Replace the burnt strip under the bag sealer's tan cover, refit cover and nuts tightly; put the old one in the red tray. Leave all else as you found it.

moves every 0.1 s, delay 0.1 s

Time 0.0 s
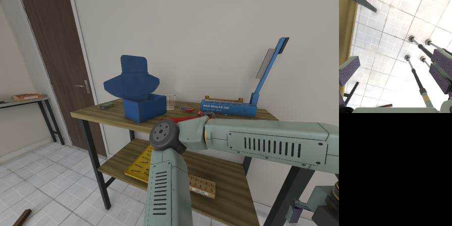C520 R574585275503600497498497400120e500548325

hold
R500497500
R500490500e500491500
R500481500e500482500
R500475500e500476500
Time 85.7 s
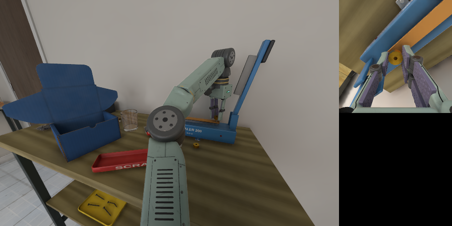C520 R558548375508599507457497590024e498535318

R494485485511508501500e474498496
R490489475511512502500e464497493
R486494466509515502500
R484498461507517501500
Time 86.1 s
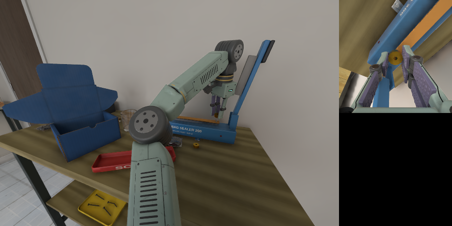C520 R554543367508597522471481594024e485535315

R484501458506518501500
R485505461505517502500
R489514469500517505500
R492525478496517507500e488517506
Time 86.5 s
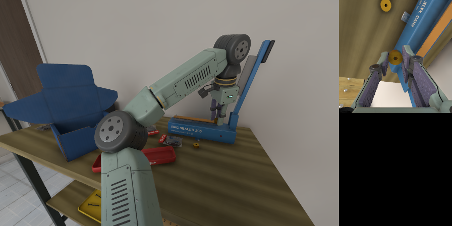C520 R548546351511596527495473596024e470537311

R496532487492517507500
R497535493490516507500e498513508
R498534495489514508500e500505503
R499534496489513507500e502508506
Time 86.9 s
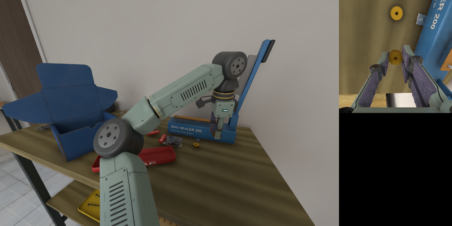C520 R546557347506599515516484597024e468542314

R500532498489512505500
R500528500491510504500
R500521500495506503500
R499515499498502501513
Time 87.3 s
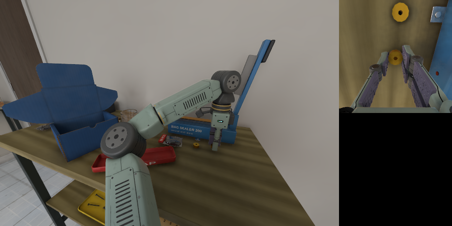C520 R546571346500600500533500594024e470548318

R499507500
hold
hold
R501500500
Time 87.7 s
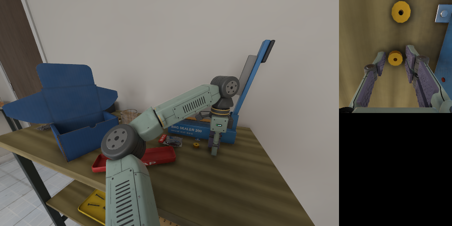C520 R546573346500600500533500594037e469549318

hold
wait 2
R500491500500500500504
R500481500502500500500
R500468501507500497500
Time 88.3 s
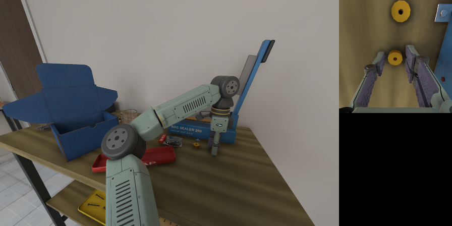C520 R546570346500600500533500594041e470547318

R499459503513500495500e495484488
R496454508516500494500
R493455513517500494500
R487463525516500495500
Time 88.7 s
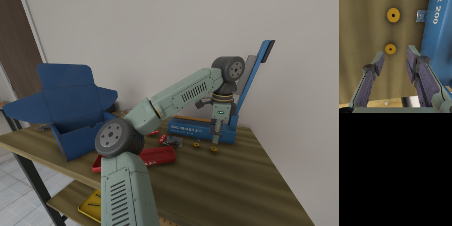C520 R545554349507598518532481593041e468540312

R480473536513500498500
R475487545507500500500
R474496547502500502500
R473501547497500503500
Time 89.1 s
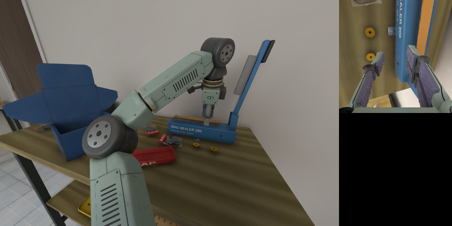C520 R537544364510594532532467589041e466539311

R473502546493500503500e519503512
R473505545489500503500
R475509542486500504500e539494511
R483514528488500504500e533491505
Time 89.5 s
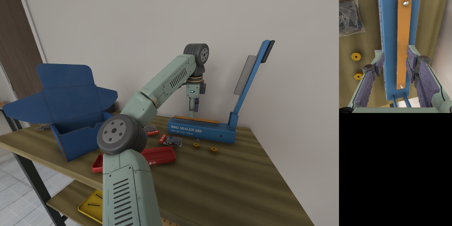C520 R526545382506598520533479592041e477539315

R491517514490500503500e522494502
R497518505493500502500e510498502
R499515502495500502500e504500501
R500508500e501501501
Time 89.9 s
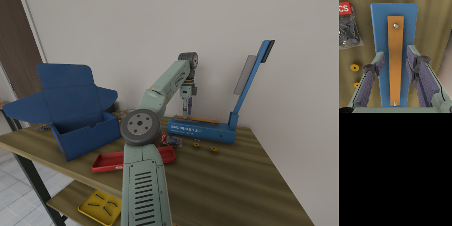C520 R522551388503600507534493594041e483537316

R501503499e500501500
hold
R500500500500500500467
hold
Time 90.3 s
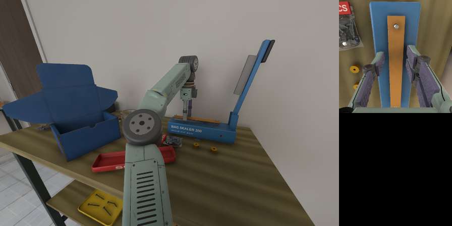C520 R523553388502600505534495594041e484537317

hold
hold
hold
hold
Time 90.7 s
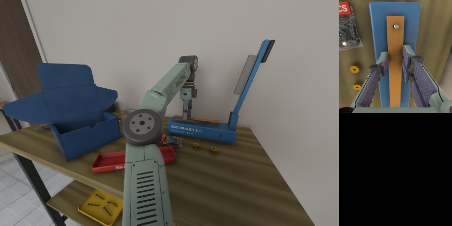C520 R522553388502600505534495594019e484537317

hold
hold
hold
hold
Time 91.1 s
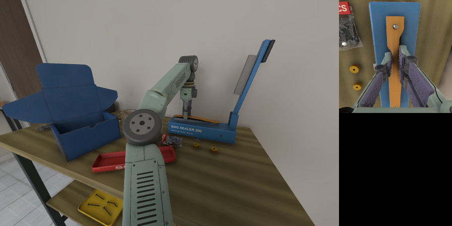C520 R522553388502600505534495594011e484537317

R500495499501500499500
R500491499503500499500
R499488499504500499500
R499487499504500499500
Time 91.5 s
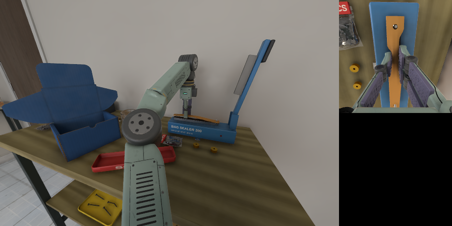C520 R523552388503600507534492594011e483536316

R499485500504500498500e497499498
R499483500505500498500e497500499
R500480500507500498500e496500498
R500478499508500498500e496498497
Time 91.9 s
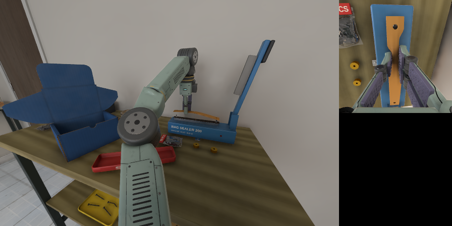C520 R522546388505599513533486593011e482535315

R500477498507500497500e496498497
R500481499506500498500e497498498
R500489500
hold
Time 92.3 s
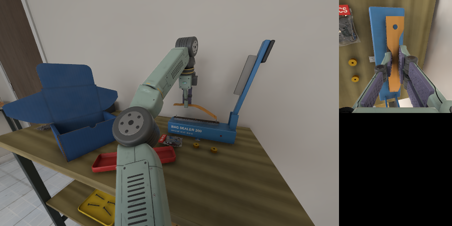C520 R522536388508597524533474591011e481534314

R500500500
R500500500500500499500
hold
hold
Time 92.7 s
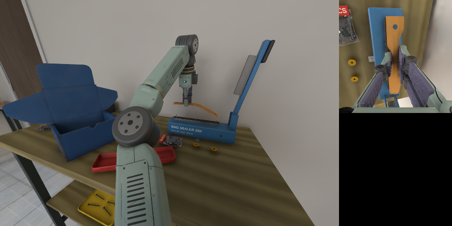C520 R522536388509597524532474591011e480534314

R502500489
R504500475501500501500
R505498460502500501500
R506498451502500501500
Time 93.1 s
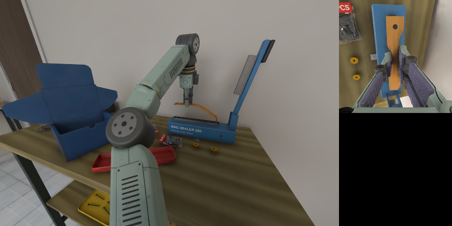C520 R523536381508596526533473591011e473534311

R508498446
R508498445501500500500e476500486
R508498444
R508500444500500500500
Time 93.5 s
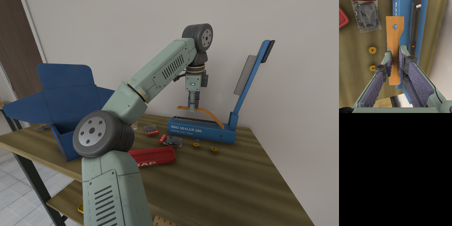C520 R526535362507595529533470590011e464534306

R508501445499500499500
R508505446498500499500
R507518452493500500500
R506533461489500502500
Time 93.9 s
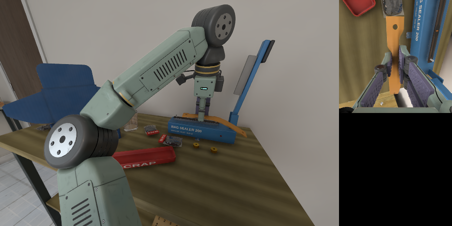C520 R529536337508595529532470590011e455534299

R504546473485500504500
R502551484483500505500e497519514
R501550493484500505500e498522517
R500546498487500504500
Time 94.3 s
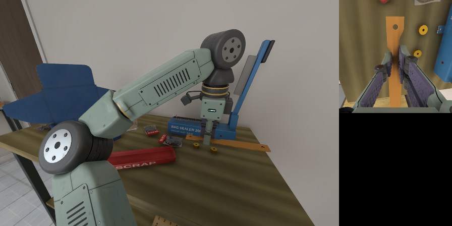C520 R531555327502600509533490594011e453541303

R500538499493500502500
R500532499
R500525500e492505496
R500518500500500500525e493496491
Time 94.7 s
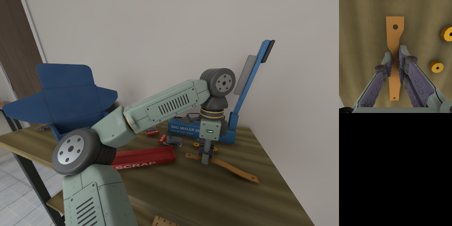C520 R531570327500600500533500594011e451546305

R500509500e496494492
Re498497496
hold
hold
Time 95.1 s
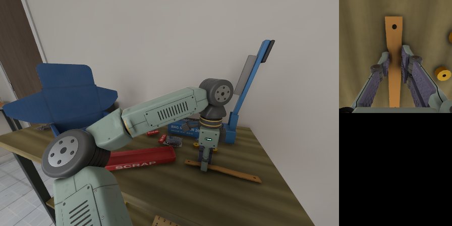C520 R531574327500600500533500594029e450544303

hold
R500500500
hold
hold
R500491500500500500496
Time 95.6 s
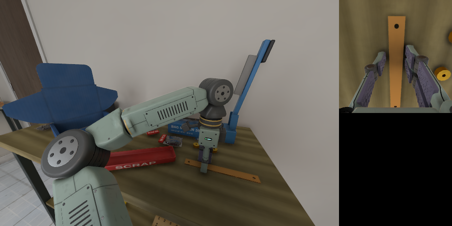C520 R531574327500600500533500594036e450544303

R500481500501500499500
R500469501507500497500
R500461503513500496500
R501455508517500495500
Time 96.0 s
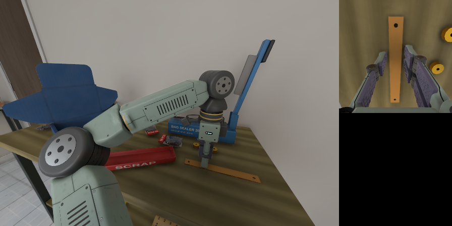C520 R531567327501600504533496594032e450541301

R502454515518500495500e501488490
R502461528517500495500
R502470540514500496500
R502483549510500498500
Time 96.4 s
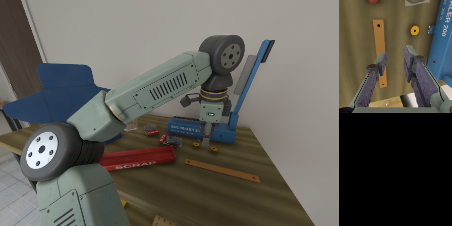C520 R531549333509596528532471590032e451536297

R503494553506500500500
R503500556501500501500e519502519
R503502555497500501500e526502523
R503502555493500502500e535501525
